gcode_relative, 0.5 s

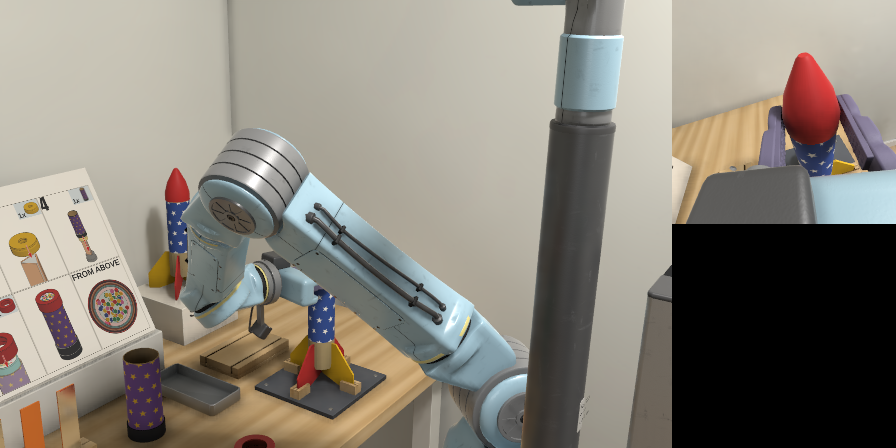R 453 -124 199, -18 -98 -8, -98 18 0, 44. Camera -258 825 660, 54 -78 -30, -82 -57 1

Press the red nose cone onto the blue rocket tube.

G91 G1 X-0.2 Y0.0 Z-1.9 A0.0 B0.0 C0.2 S41.0
